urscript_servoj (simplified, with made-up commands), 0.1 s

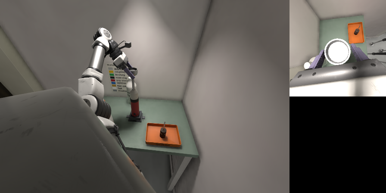R joints -90 105 60 44 62 113 68, 559 504 1262, 44 -38 -81, -66 -76 0, 81. Torso joints 670. Base. Head 46 35. Camera 232 63 1479, 57 59 -57, 72 -69 0
servoj([-1.5772, 1.8347, 1.0463, 0.7638, 1.0843, 1.9791, 1.1864])
rq_move(67)
set_torso([0.670])
set_base([0.000, 0.000, 0.0000])
set_head([0.8045, 0.6105])

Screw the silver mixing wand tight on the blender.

servoj([-1.6761, 1.8280, 1.0303, 0.8530, 1.0861, 1.9132, 1.0560])
rq_move(0)
